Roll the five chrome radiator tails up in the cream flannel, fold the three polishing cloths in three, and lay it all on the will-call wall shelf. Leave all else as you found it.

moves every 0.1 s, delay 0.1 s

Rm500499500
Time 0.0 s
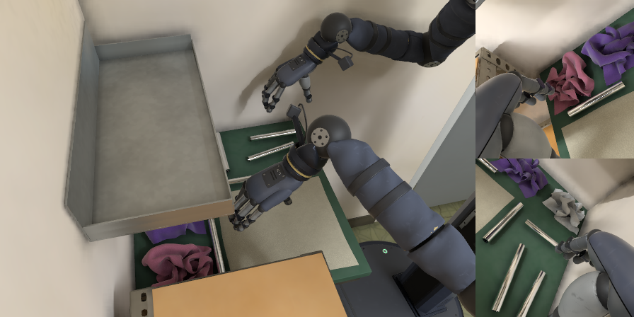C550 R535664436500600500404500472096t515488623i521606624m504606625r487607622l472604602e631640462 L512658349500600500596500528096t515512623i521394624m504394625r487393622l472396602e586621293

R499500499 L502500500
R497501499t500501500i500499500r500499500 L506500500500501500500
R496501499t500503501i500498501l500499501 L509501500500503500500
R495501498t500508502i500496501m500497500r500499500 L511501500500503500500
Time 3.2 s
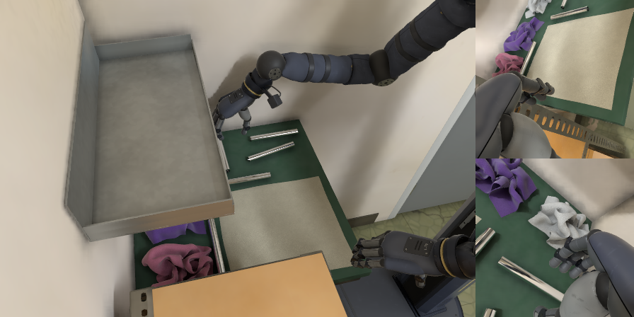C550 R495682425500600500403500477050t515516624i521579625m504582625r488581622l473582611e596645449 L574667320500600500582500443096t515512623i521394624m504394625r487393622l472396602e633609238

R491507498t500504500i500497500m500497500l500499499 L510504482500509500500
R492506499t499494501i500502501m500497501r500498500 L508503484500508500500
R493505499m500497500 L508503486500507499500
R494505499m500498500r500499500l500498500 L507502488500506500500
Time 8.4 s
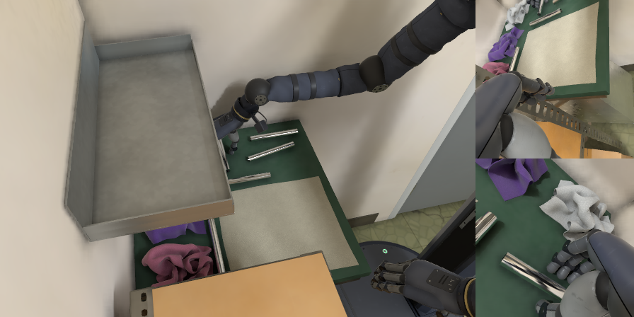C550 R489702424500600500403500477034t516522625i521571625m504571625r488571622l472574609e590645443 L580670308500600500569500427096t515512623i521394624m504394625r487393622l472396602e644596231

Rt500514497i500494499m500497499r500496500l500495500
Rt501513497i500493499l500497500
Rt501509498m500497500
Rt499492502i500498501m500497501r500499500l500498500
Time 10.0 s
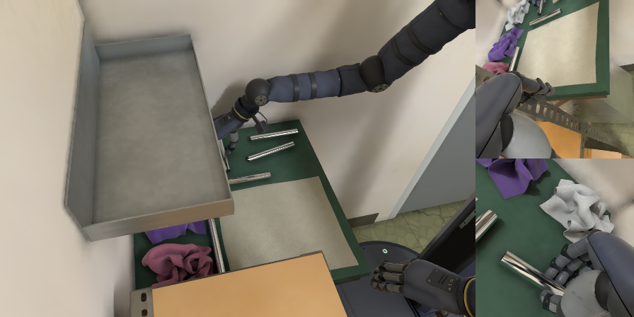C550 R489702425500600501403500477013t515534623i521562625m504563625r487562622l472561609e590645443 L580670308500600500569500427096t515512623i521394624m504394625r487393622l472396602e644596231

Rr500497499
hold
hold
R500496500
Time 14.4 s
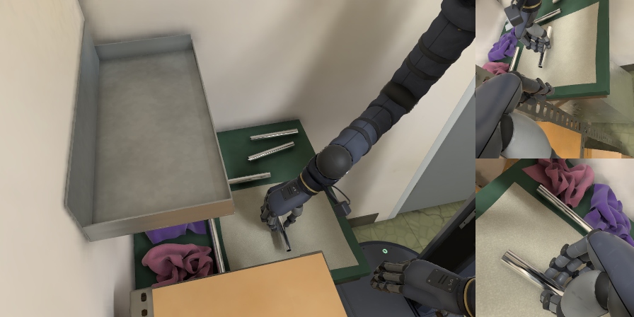C550 R527697361500600500403500477013t515534623i521562625m504562624r487561621l472560609e604652428 L580670308500600500569500427096t515512623i521394624m504394625r487393622l472396602e644596231

R500499500
hold
R500501500
R500502500
R500504500e498499502
R500505500e496498504
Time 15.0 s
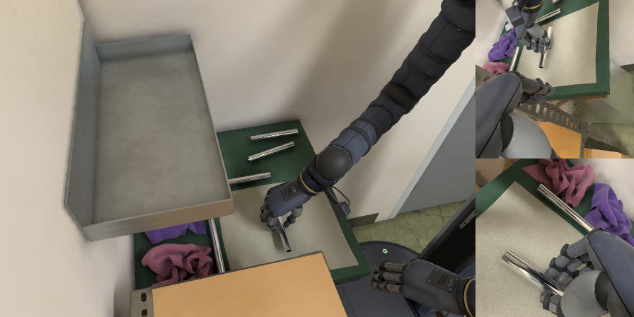C550 R527698361500600500403500477013t515534623i521562625m504562624r487561621l472560609e604652428 L580670308500600500569500427096t515512623i521394624m504394625r487393622l472396602e644596231

R500504501e497499503
R501504501e500500501
R501504500500500501500e501500500
R500503500
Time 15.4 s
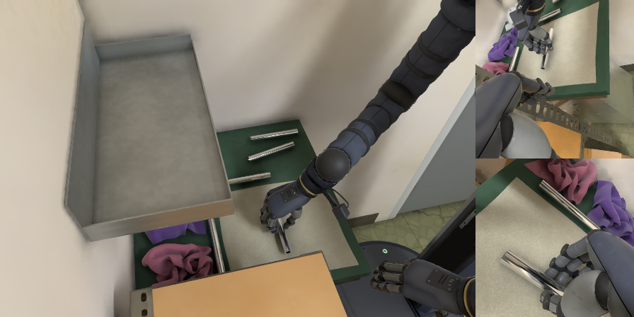C550 R527700361500600500403500477013t515534623i521562625m504562624r487561621l472560609e603652429 L580670308500600500569500427096t515512623i521394624m504394625r487393622l472396602e644596231

hold
R500501500t499507498i499495499r500499500
R500500500t500503500i500498500m500499500
Rt500499500i500501500m500501500r500501500l500501500
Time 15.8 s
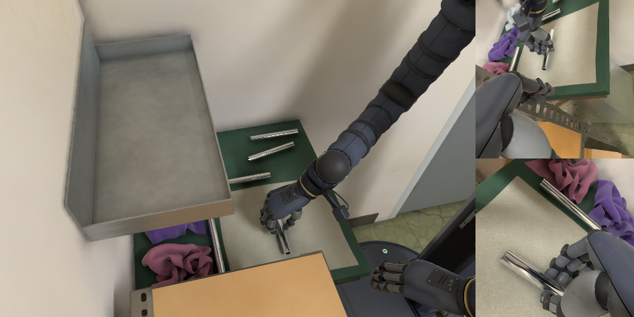C550 R527701361500600500403500477013t515534623i521562625m504562624r487561622l472560609e603652429 L580670308500600500569500427096t515512623i521394624m504394625r487393622l472396602e644596231

Rt500498500i500502500m500502500r500502500l500503500
Rt500497500i500504500m500504500r500504500l500504500
Rt500498500i500503500m500503500
Rt500498500r500505500l500505500
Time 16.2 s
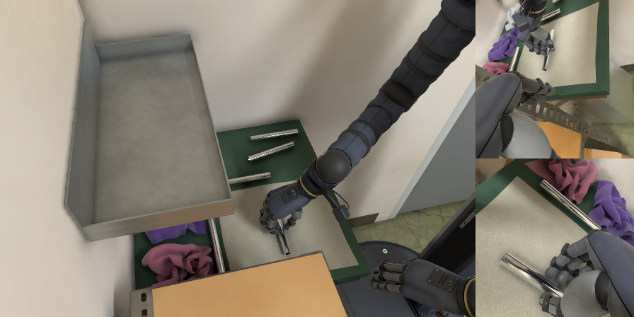C550 R527701361500600500403500477019t515531624i521565625m504565625r487564622l472564609e603652429 L580670308500600500569500427096t515512623i521394624m504394625r487393622l472396602e644596231

Rt500497500i500501500m500501500l500506500
Ri500501500
Rt500497500m500501500
Rm500501501
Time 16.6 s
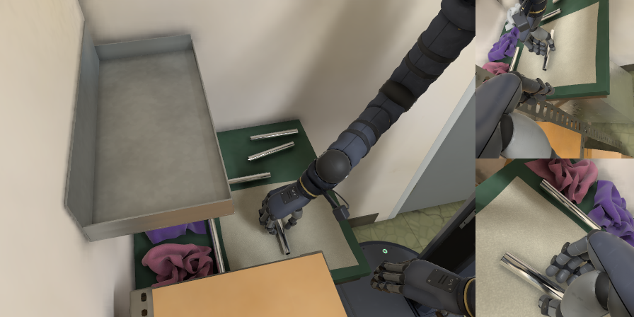C550 R527701361500600500403500477024t515528624i521567625m504566625r487568622l472570609e603652429 L580670308500600500569500427096t515512623i521394624m504394625r487393622l472396602e644596231

Rt500499501
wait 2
R501496500
R501492500t500499500i500501500m500501500
R500488501
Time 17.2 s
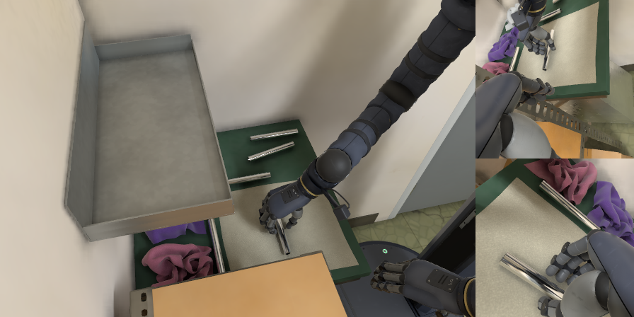C550 R527700361499600500403499477025t515527625i521567625m504567626r487568622l472570609e603652429 L580670308500600500569500427096t515512623i521394624m504394625r487393622l472396602e644596231

R499484500501500499500i500501500r500501500l501501500
R497483499
R494484498l500501500
R487489497
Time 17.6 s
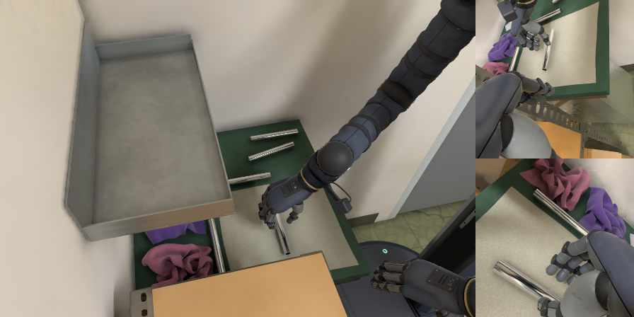C550 R526693361500600501403500477027t515526625i521568625m504568626r487569622l473571609e601652429 L580670308500600500569500427096t515512623i521394624m504394625r487393622l472396602e644596231

R479494495t500499500i500501500m500501500
R475498494
R475499494e475493495
R475499494e471490499
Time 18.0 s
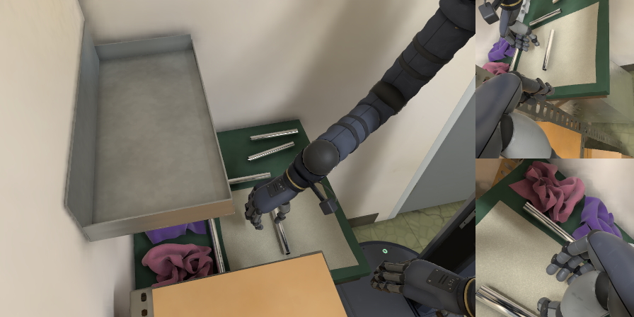C550 R517691359501600501403501477029t515525625i521569625m504569626r487569622l472571609e595650425 L580670308500600500569500427096t515512623i521394624m504394625r487393622l472396602e644596231

R474499495e475491496
R475499494e479492491
R476499493r500501500l500501500e479491492
R475499494e479489492
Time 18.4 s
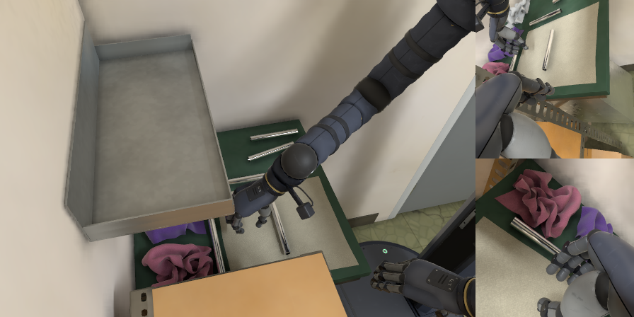C550 R505690356501600501403501477029t515525625i521569625m504569626r487569622l472571609e584646423 L580670308500600500569500427096t515512623i521394624m504394625r487393622l472396602e644596231

R475499494e478488493
R476501494e478487494
R478504495e482488492
R482506496e488491490
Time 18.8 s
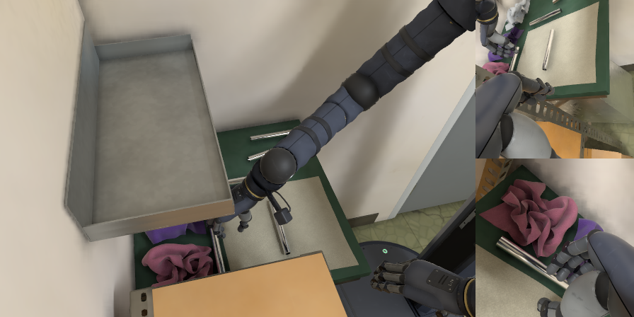C550 R494691353501600501403501477029t515525625i521569625m504569626r487570622l472572609e573641419 L580670308500600500569500427096t515512623i521394624m504394625r487393622l472396602e644596231

R485506495
R489505496
R492503497
R496502500
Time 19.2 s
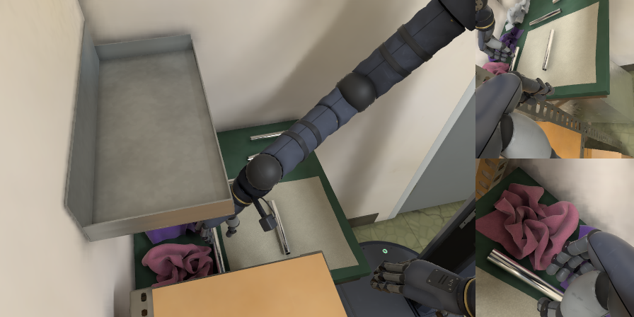C550 R489693351501600501403501477029t515525625i521569625m504569626r487570622l472572609e569638415 L580670308500600500569500427096t515512623i521394624m504394625r487393622l472396602e644596231

hold
hold
R500500500
hold
hold
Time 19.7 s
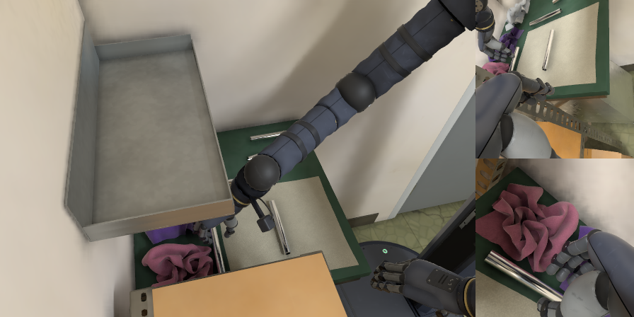C550 R488694351500600501403501477029t515525625i521569625m504569626r487570622l472572609e568637414 L580670308500600500569500427096t515512623i521394624m504394625r487393622l472396602e644596231

R500503500
R499506500r500499500l500499500
R499508500
R498509500t500501500i500499500m500499500
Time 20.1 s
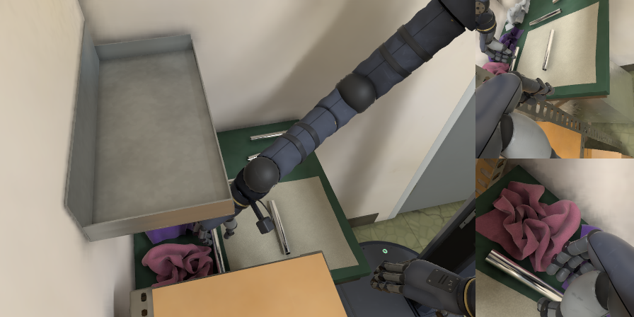C550 R487695351500600501403501477029t515525625i521569625m504569626r487570622l472571609e568637413 L580670308500600500569500427096t515512623i521394624m504394625r487393622l472396602e644596231

R498510500499500500500
R499509500r500499500
R499508500
R499507500
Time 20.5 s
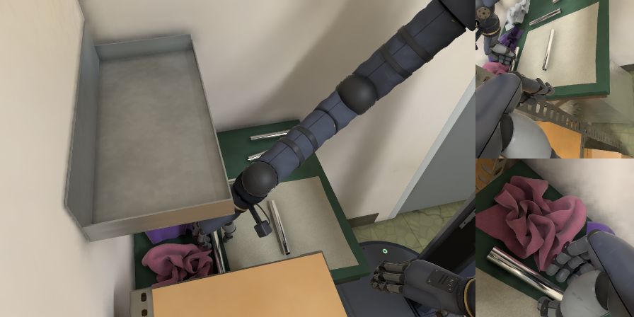C550 R487700351501600500403501477027t515526625i521568625m504568626r487569622l472571609e568637412 L580670308500600500569500427096t515512623i521394624m504394625r487393622l472396602e644596231

hold
R500501501
Rt500504500i500496500m500496500r500497500l500496500
R500500500t500505499i500498500m500498500r500494500l500494500
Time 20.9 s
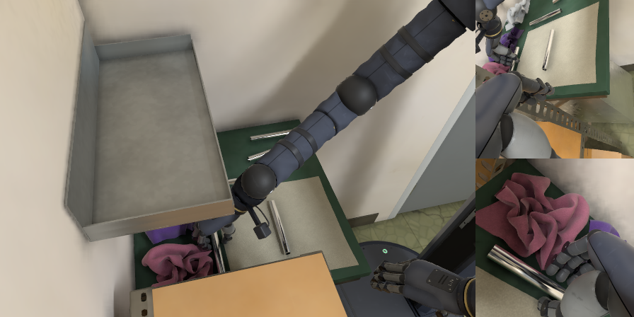C550 R486701351501600500403500477027t515526625i521568625m504568626r487568622l472571609e568637411 L580670308500600500569500427096t515512623i521394624m504394625r487393622l472396602e644596231

Rt500503500i500498500m500497500r500497500l501497500
Rt500504499i500499499m500498499r500495500l501495500
Rt501507498i500496499m500497499
Rt500503500i500496500m500496500l500497500
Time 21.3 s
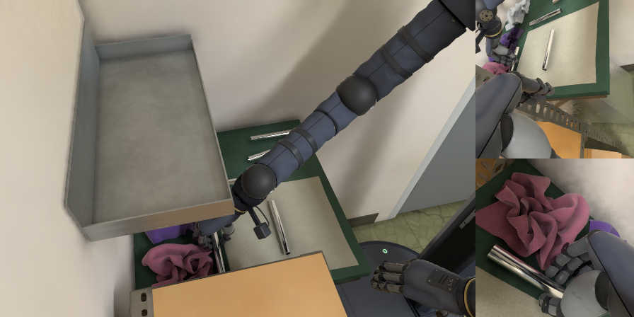C550 R486701351501600500403500477018t515531624i521565625m504564625r487563622l473565609e568637411 L580670308500600500569500427096t515512623i521394624m504394625r487393622l472396602e644596231

Rt500499501i500498501r500499500
Ri500502500m500501500r500499499l500498500
Rt500506498i500498499m500498499r500498499l500496500
Rt501513496i499494498m500496498
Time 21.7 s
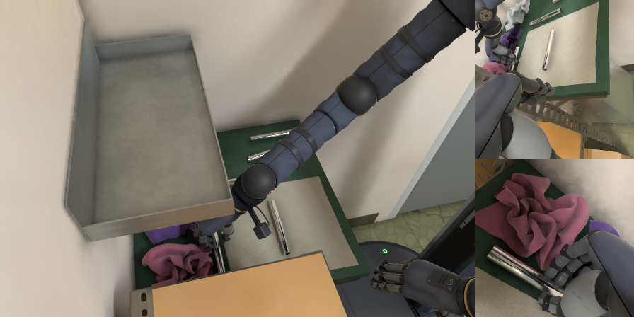C550 R486701351500600500403500477017t515531625i521563625m504563625r487561622l473562609e568637411 L580670308500600500569500427096t515512623i521394624m504394625r487393622l472396602e644596231

Rt501515496i499493499m500495499
Rt501513496
Ri500494498
Rt501513496i500493498m501495498l500499500
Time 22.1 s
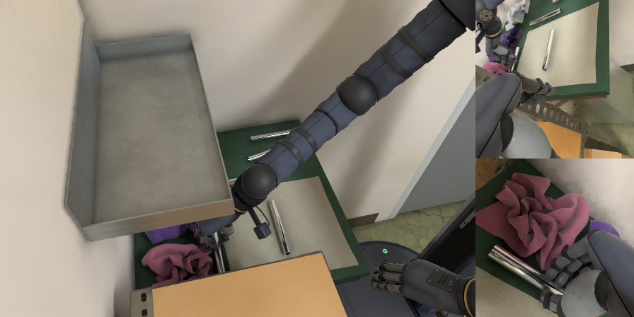C550 R486701351500600500403500477012t515534624i521562625m504562625r487561622l472558609e568637411 L580670308500600500569500427096t515512623i521394624m504394625r487393622l472396602e644596231

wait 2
R500496501500501501500
R501493501
R502489501500500500500
R503486501
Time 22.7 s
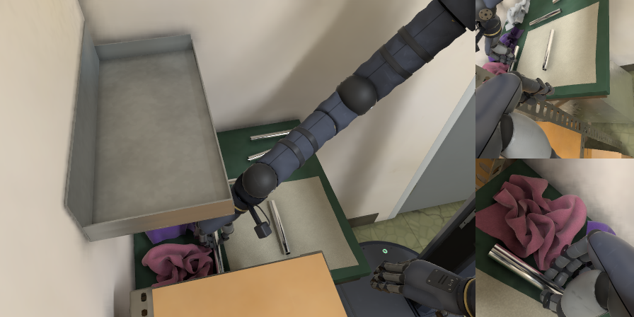C550 R486700351500600500403500478012t515534624i521562625m504562625r487561621l472558609e569637412 L580670308500600500569500427096t515512623i521394624m504394625r487393622l472396602e644596231

R504482502
R505481502
R510484503
R516489505
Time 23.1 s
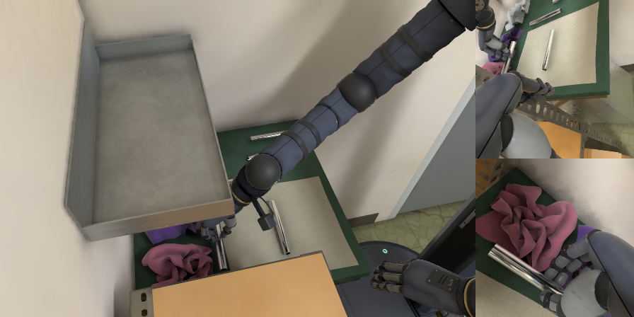C550 R489692352500600500403500477012t515534624i521562625m504562625r487561621l472558609e570638416 L580670308500600500569500427096t515512623i521394624m504394625r487393622l472396602e644596231

R521494507
R524497508
R525499508500500500500e514508518
R525499508e513507518
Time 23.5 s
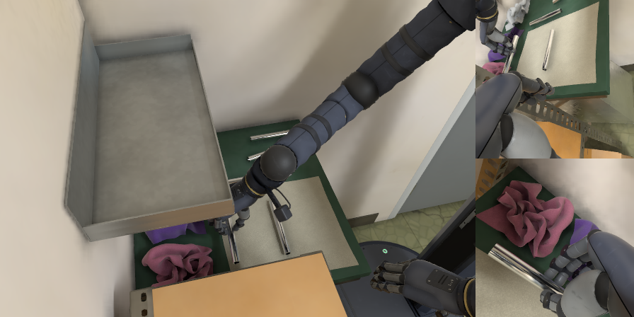C550 R497690355500600500403500477012t515534624i521562625m504562625r487561621l472558609e575642421 L580670308500600500569500427096t515512623i521394624m504394625r487393622l472396602e644596231

R525499508
R525499508
R525499507
R526500508
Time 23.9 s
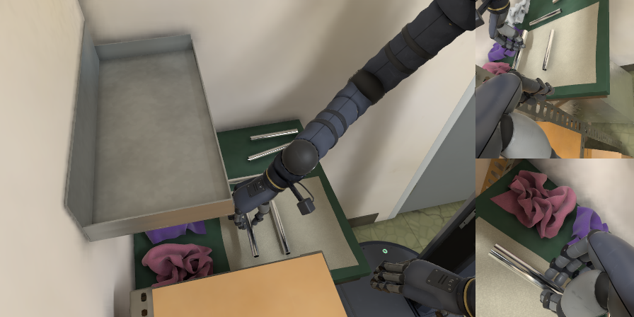C550 R508689358499600500403499478012t515534624i521562625m504562625r487561621l472558609e581645429 L580670308500600500569500427096t515512623i521394624m504394625r487393622l472396602e644596231

R526500508
R525499508
R525499508
R525500508
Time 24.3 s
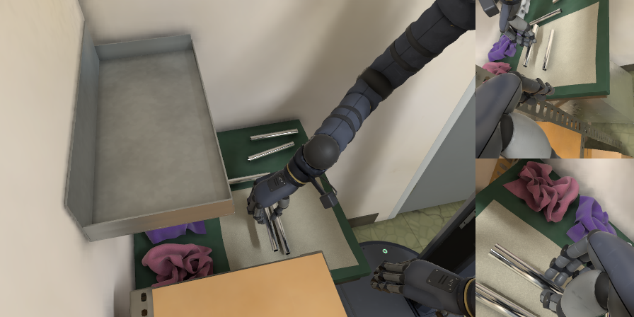C550 R519689362499600500403499478012t515534624i521562625m504562625r487561621l472558609e589647435 L580670308500600500569500427096t515512623i521394624m504394625r487393622l472396602e644596231

R525500508
R523500507e513500513
R518505505e510500510
R512509504
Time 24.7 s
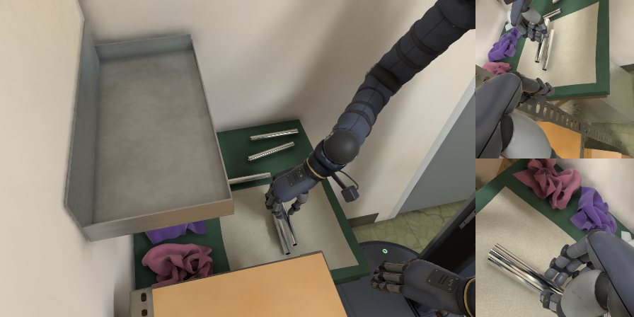C550 R530689365499600500403499477012t515534624i521562625m504562625r487561621l472558609e596648441 L580670308500600500569500427096t515512623i521394624m504394625r487393622l472396602e644596231

R508512503
R505512501
R503511501
R502508501
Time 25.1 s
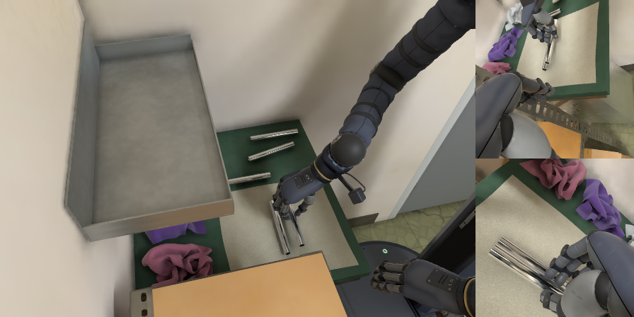C550 R534694367500600500403500478012t515534624i521562625m504562625r487561621l472558609e600648442 L580670308500600500569500427096t515512623i521394624m504394625r487393622l472396602e644596231

R501504500
hold
hold
hold
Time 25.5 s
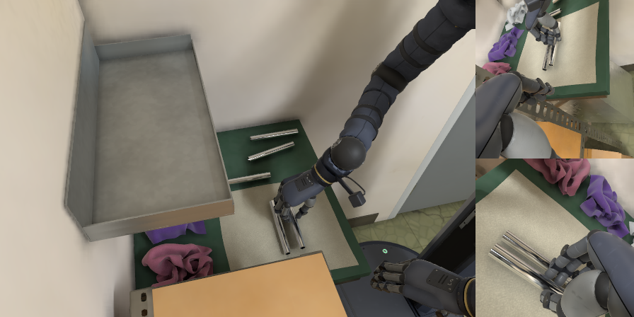C550 R535696367500600500403500477012t515534624i521562625m504562625r487561621l472558609e600648442 L580670308500600500569500427096t515512623i521394624m504394625r487393622l472396602e644596231

R500501501
R500502501
R501504501
R501505501
R501505500
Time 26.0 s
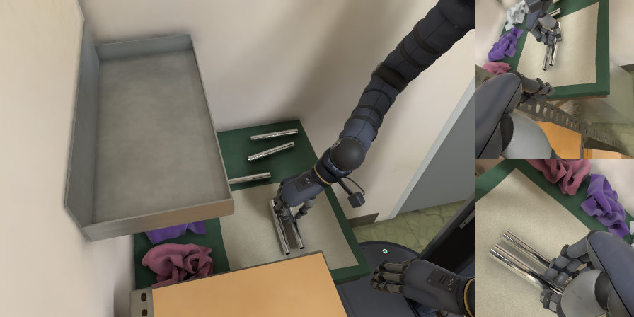C550 R535698367500600500403500477012t515534624i521562625m504562625r487561621l472558609e601648442 L580670308500600500569500427096t515512623i521394624m504394625r487393622l472396602e644596231

R501505500
R501504501
R501503501
hold
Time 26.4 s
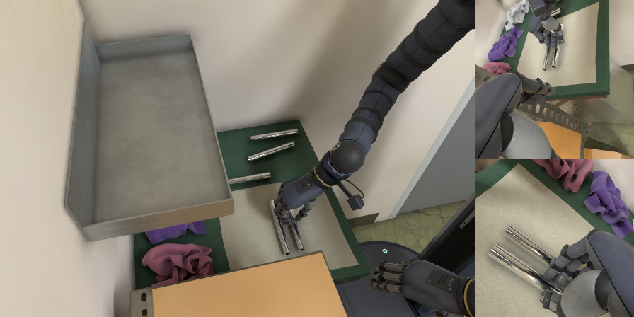C550 R535700367500600500403500477012t515534624i521562625m504562625r487561621l472558609e601649442 L580670308500600500569500427096t515512623i521394624m504394625r487393622l472396602e644596231

Rt501510497i500494498m500496499
R500500500t500503499i500498499m500499499r500499500
Rt500499500i500501500m500501500r500501500l500501500
Rt500498500i500502500m500502500r500503500l500503500
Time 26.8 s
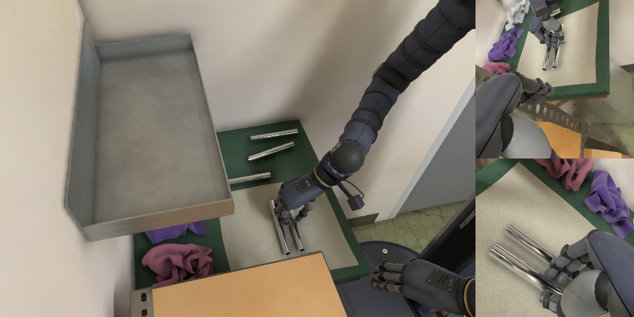C550 R535700367500600500403500477013t516534624i521562625m504562626r487561621l472558609e602649442 L580670308500600500569500427096t515512623i521394624m504394625r487393622l472396602e644596231

Rt500497500i500503500m500504500r500504500l500504500
Rm500503500
hold
hold
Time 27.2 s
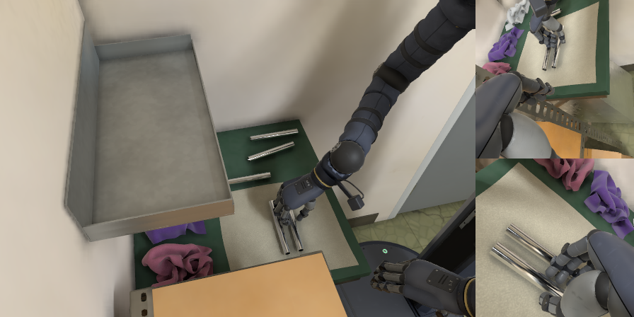C550 R535700367500600500403500477019t516531624i521565625m504565625r487564621l472562609e602649442 L580670308500600500569500427096t515512623i521394624m504394625r487393622l472396602e644596231

hold
hold
R500497500m500501500
R500493500r500501500
R500490500t500498500r500502500l500506500
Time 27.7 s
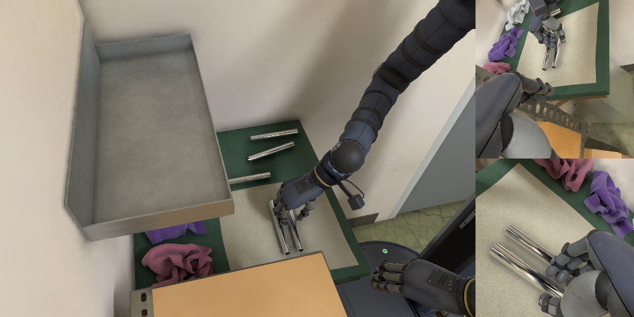C550 R535699367500600500403500478020t516530624i521566625m504566625r487565622l472562609e601649442 L580670308500600500569500427096t515512623i521394624m504394625r487393622l472396602e644596231

R501489500l500507500
R500487500
R500486500500500499500t500499500
R499486501500501499500
